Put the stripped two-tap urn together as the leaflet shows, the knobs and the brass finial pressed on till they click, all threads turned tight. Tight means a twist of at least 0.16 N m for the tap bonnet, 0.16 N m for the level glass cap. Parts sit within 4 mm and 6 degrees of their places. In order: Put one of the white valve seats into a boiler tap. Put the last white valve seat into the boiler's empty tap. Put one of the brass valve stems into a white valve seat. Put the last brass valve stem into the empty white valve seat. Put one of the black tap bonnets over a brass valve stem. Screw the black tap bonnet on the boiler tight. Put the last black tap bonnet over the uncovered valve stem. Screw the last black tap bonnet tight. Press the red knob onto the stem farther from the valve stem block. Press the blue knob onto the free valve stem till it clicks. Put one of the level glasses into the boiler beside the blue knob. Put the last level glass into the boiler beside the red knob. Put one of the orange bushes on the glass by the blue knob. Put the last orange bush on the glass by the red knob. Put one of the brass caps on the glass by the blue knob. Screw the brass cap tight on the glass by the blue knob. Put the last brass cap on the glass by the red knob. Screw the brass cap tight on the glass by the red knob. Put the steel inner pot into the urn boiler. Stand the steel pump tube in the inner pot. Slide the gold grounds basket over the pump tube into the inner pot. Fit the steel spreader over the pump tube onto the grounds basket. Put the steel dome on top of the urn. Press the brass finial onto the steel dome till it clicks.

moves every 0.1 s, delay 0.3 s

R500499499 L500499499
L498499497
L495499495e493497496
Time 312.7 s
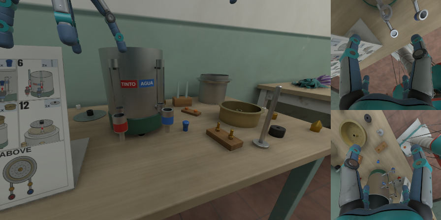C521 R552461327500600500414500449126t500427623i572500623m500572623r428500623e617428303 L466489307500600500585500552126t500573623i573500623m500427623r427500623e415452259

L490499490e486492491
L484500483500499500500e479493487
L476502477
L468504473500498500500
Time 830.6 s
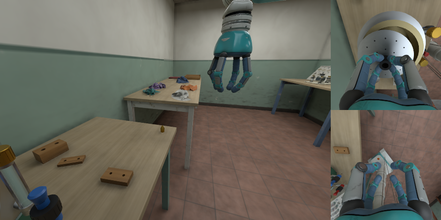C521 R541516334500600499563499422033t500477623i523500623m500523623r477500623e611459316 L388515289499600503586499551018t500513623i515500622m500482623r483500622e375472217

L501499498t502472480m505539468r535501473
L501500498t502472480m505539468r535501473
L502500499t502472480i461501465m505539468r535501473
Lt502472480i461501465m505539468r535501473
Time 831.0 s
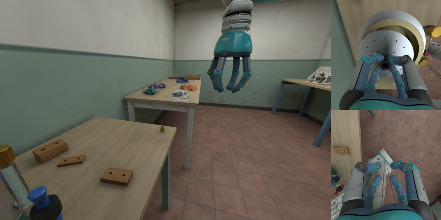C521 R541516334500600499563499422033t500477623i523500623m500523623r477500623e611459316 L388515288499600503586499551018t500513623i515500622m500482623r483500622e375472217

L501500501t502472480m505539468r535501473
L501499501t502472480m505539468r535501473
Lt502472480m505539468r535501473
L500500500t502472480i461501464m505539468r535501473
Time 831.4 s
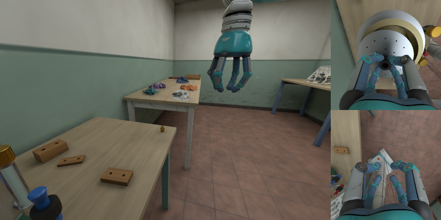C521 R541516334500600499563499422033t500477623i523500623m500523623r477500623e611459316 L389515288499600503586499551018t500513623i515500623m500482623r483500622e375472217

Lt502472480i461501464m505539468r535501473
L499499499t502472480m505539468r535501473
Lt502472480m505539468r535501473
Lt502472479i461501464m505539468r535501473
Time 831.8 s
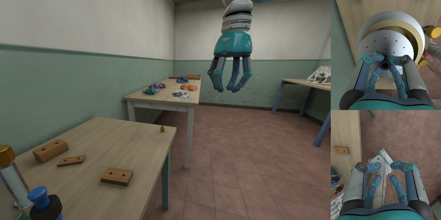C521 R541516334500600499563499422033t500477623i523500623m500523623r477500623e611459316 L389515289499600503586499551018t500513623i515500622m500482623r483500622e375472217

Lt502472479i461501464m505539468r535501473
Lt502472480i461501464m505539468r535501473
Lt502472480i461501464m505539468r535501473
Lt502472480i461501464m505539468r535501473
L501500500t502472479i461501464m505539468r535501473
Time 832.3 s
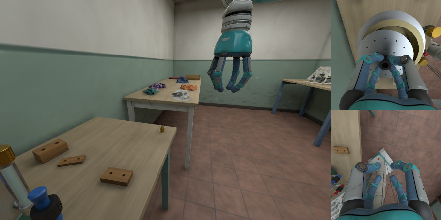C521 R541516334500600499563499422033t500477623i523500623m500523623r477500623e611459316 L388515288499600502586499551018t500513623i515500622m500482623r483500622e375472217

L501500501t502472479i461501464m505539468r535501473
L499499501t502472480m505539468r535501473
L498499499t502472480m505539468r535501473
L499500498t502472480i461501464m505539468r535501473
L499500498t502472480i461501464m505539468r535501473
L500500497t502472480m505539468r535501473
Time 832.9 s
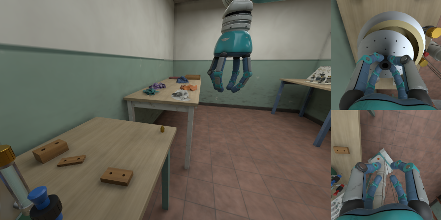C521 R542515337500600499562499422033t500477623i523500623m500523623r477500623e611458318 L388514292499600502586499550018t500513623i515500622m500482623r483500622e374471221

L500499497t502472479i461501464m505539468r535501473
L501499497t502472480i461501465m505539468r535501473
L502500497t502472480i461501465m505539468r535501473
L503500498t502472480i461501465m505539468r535501473
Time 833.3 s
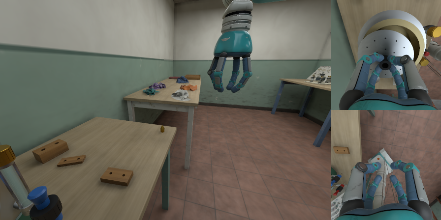C521 R542515337500600499562499422033t500477623i523500623m500523623r477500623e611458318 L388514292499600503586499550018t500513623i515500622m500482623r483500622e374471220

L503500500t502472480i461501465m505539468r535501473
Lt502472480i461501465m505539468r535501473
L502499501t502472480i461501465m505539468r535501473
L501499502t502472480m505539468r535501473
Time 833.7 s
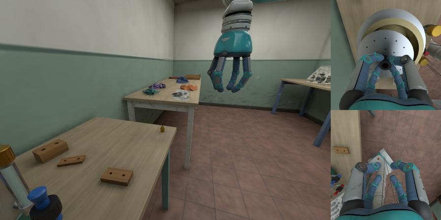C521 R541516334500600499563499422033t500477623i523500623m500523623r477500623e611459316 L388515287499600503586499551018t500513623i515500622m500482623r483500622e374472216

Lt502472479i461501464m505539468r535501473
L500500501t502472480i461501464m505539468r535501473
L499499501t502472480i461501464m505539468r535501473
L499499499t502472480m505539468r535501473
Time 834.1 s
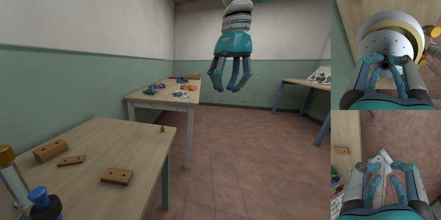C521 R541516334500600499563499422033t500477623i523500623m500523623r477500623e611459316 L389515288499600503586499551018t500513623i515500623m500482623r483500622e375472217

L500500497t502472480i461501464m505539468r535501473
Lt502472479i461501464m505539468r535501473
L500499499t502472480i461501465m505539468r535501473
Lt502472480i461501465m505539468r535501473
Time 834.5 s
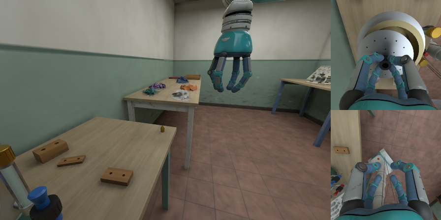C521 R541516334500600499563499422033t500477623i523500623m500523623r477500623e611459316 L389515289499600502586499551018t500513623i515500622m500482623r483500622e375472217

Lt502472480m505539468
Lt502472480i461501464m505539468r535501473
L500500499t502472480i461501464m505539468r535501473
Lt502472479i461501464m505539468r535501473
L501498499t502472480i461501465m505539468
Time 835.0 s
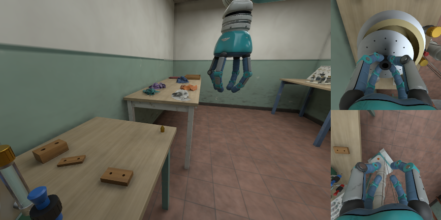C521 R541516334500600499563499422033t500477623i523500623m500523623r477500623e611459316 L388515288499600503586499551018t500513623i515500623m500482623r483500622e375472217

Lt502472480i461501465m505539468
L500498499t502472480i461501464m505539468r535501473
L498497499t502472479i461501464m505539468r535501473
Lt502472479i461501464m505539468r535501473
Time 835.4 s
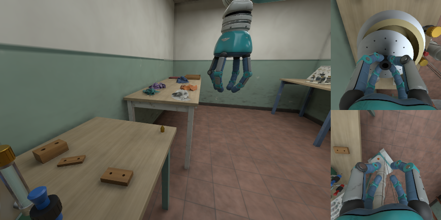C521 R541516334500600499563499422033t500477623i523500623m500523623r477500623e611459316 L389515288499600502586499551018t500513623i515500623m500482623r483500622e375472217

L500499500t502472480i461501464m505539468r535501473
L501500500t502472480i461501464m505539468r535501473
Lt502472480m505539468
L501500499t502472480m505539468
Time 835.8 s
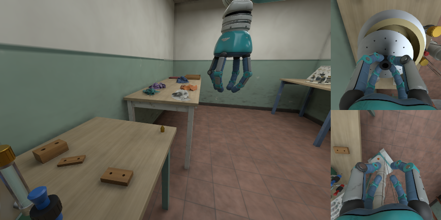C521 R541516334500600499563499422033t500477623i523500623m500523623r477500623e611459316 L388515288499600502586499551018t500513623i515500622m500482623r483500623e375472217

L501501499t502472480m505539468
Lt502472480i461501465m505539468
L501500499t502472480i461501465m505539468r535501474
L501499500t502472480i461501465m505539468r534501474
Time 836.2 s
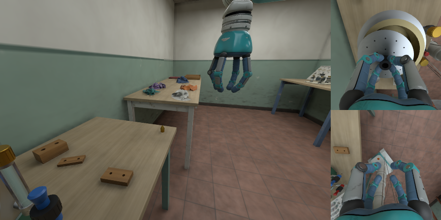C521 R541516334500600499563499422033t500477623i523500623m500523623r477500623e611459316 L388515288499600503586499551018t500513623i515500622m500482623r483500622e375472217

L501498501t502472480m505539468
Lt502472480i461501464m505539468
L502497499t502472480m505539468
L502498498t502472480m505539468
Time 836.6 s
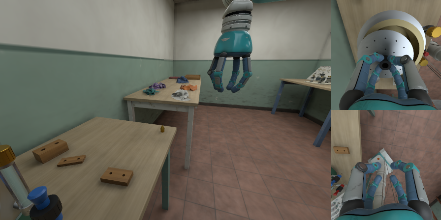C521 R541516334500600499563499422033t500477623i523500623m500523623r477500623e611459316 L388515289499600503586499551018t500513623i515500623m500482623r483500622e375472217

L501499498t502472479i461501464m505539468r535501473
Lt502472479i461501464m505539468r535501473
L500500499t502472480m505539468
Lt502472480m505539468r534501474
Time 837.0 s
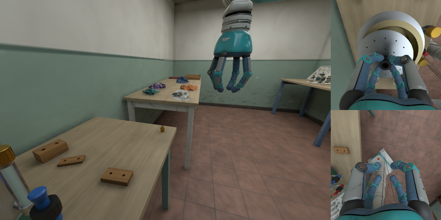C521 R541516334500600499563499422033t500477623i523500623m500523623r477500623e611459316 L389515288499600502586499551018t500513623i515500622m500482623r483500623e375472217

L501501499t502472480i461501465m506539468r534501474
L500501500t502472480i461501465m506539468r534501474
L500499499t502472480i461501465m506539468r534501474
L501499498t502472480i461501464m506539468r534501474
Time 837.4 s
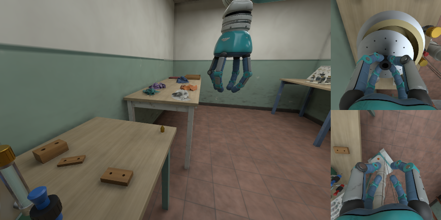C521 R541516334500600499563499422033t500477623i523500623m500523623r477500623e611459316 L389515288499600503586499551018t500513623i515500622m500482623r483500622e375472217

Lt502472480i461501464m506539468r534501474
Lt502472480m506539468r534501474
L500500499t502472480m506539468r534501474
L500501499t502472480m506539468r534501474
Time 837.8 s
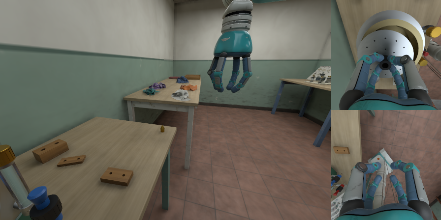C521 R541516334500600499563499422033t500477623i523500623m500523623r477500623e611459316 L389515288499600503586499551018t500513623i515500622m500482623r483500622e375472217

Lt502472480i461501465m506539468r534501474
L499499498t502472480i461501465m506539468r534501474
Lt502472480i461501465m506539468r534501474
L499499498t502472480i461501464m506539468r534501474
L499498499t502472480m506539468r534501474
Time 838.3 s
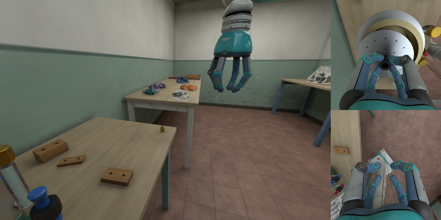C521 R542515337500600499562499422033t500477623i523500623m500523623r477500623e611458318 L389515292499600503586499550018t500513623i515500622m500482623r483500622e374471220

L499498500t502472480m506539468r534501474
L499497500t502472480m506539468r534501474
L499496501t502472480m506539468r534501474
L500497501t502472480m506539468r534501474
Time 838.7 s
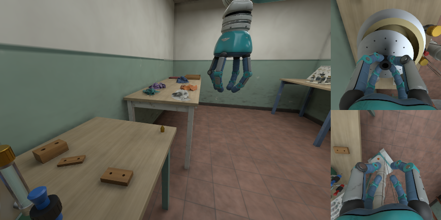C521 R541516334500600499563499422033t500477623i523500623m500523623r477500623e611459316 L388515288499600502586499551018t500513623i515500622m500482623r483500623e374472216

L501499500t502472480m506539468r534501474
L501500499t502472480m506539468r534501474
L500501499t502472480m506539468r534501474
Lt502472480m506539468r534501474
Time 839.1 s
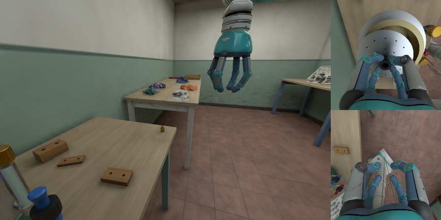C521 R541516334500600499563499422033t500477623i523500623m500523623r477500623e611459316 L388515288499600502586499551018t500513623i515500622m500482623r483500623e375472217

L501500499t502472480m506539468r534501474
L501501499t502472480m506539468r534501474
L500500499t502472480i461501465m506539468r534501474
L500499500t502472480i461501465m506539468r534501474
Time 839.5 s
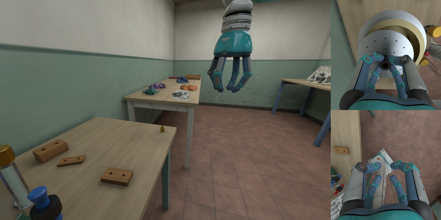C521 R541516334500600499563499422033t500477623i523500623m500523623r477500623e611459316 L388515288499600503586499551018t500513623i515500622m500482623r483500622e375472217

Lt502472480m506539468r534501474
L501499500t502472480i461501464m506539468r534501474
Lt502472480i461501464m506539468r534501474
L501500499t502472480m506539468r534501474
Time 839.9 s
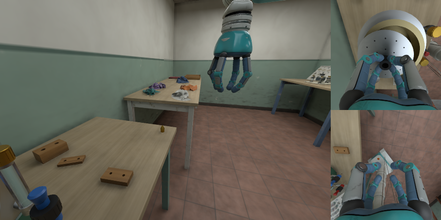C521 R541516334500600499563499422033t500477623i523500623m500523623r477500623e611459316 L388515288499600503586499551018t500513623i515500622m500482623r483500622e375472217

L500501499t502472480m506539468r534501474
L500500500t502472480i461501465m506539468r534501474
L501499501t502472480i461501465m506539468r534501474
Lt502472480m506539468r534501474
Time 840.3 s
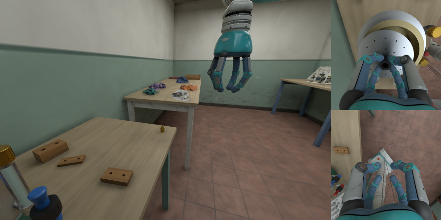C521 R541516334500600499563499422033t500477623i523500623m500523623r477500623e611459316 L388515288499600503586499551018t500513623i515500622m500482623r483500622e375472217

L501498500t502472480i461501464m506539468r534501474
L502497500t502472480m506539468r534501474
Lt502472480i461501464m506539468r534501474
L502497499t502472480m506539468r534501474
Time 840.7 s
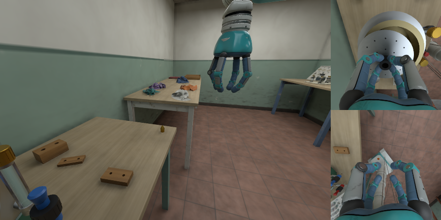C521 R541516334500600499563499422033t500477623i523500623m500523623r477500623e611459316 L388515289499600502586499551018t500513623i515500622m500482623r483500622e375472217

L502497498t502472480m506539468r534501474
Lt502472480m506539468r534501474
L501499499t502472480m506539468r534501474
L500500500t502472480m506539468r534501474
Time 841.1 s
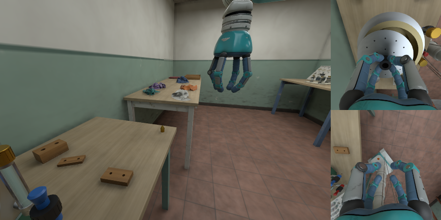C521 R541516334500600499563499422033t500477623i523500623m500523623r477500623e611459316 L389515289499600502586499551018t500513623i515500622m500482623r483500623e375472218

L500501499t502472480m506539468r534501474
L501501499t502472480m506539468r534501474
L501501499t502472480i461501465m506539468r534501474
L500501499t502472480i461501465m506539468r534501474
